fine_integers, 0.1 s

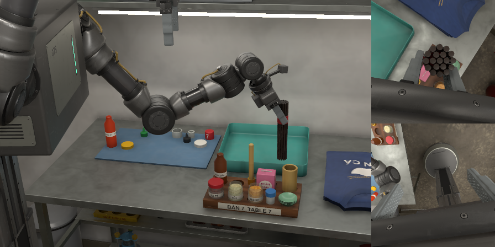R 386 33 656, 0 0 -100, 0 -100 0, 110. L 675 390 274, 49 10 -87, 19 -98 -1, 33. Base. Camera 531 -1203 1004, -9 90 -42, 100 8 -5
38553,3276,65641,31404,-12,-2,11000,67529,38955,27369,-29708,-2767,-7965,3261,0,0,0

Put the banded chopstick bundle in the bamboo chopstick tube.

38509,3277,65652,31409,-13,-6,11000,69803,36836,27246,-29867,-2127,-8007,2873,19,1,0
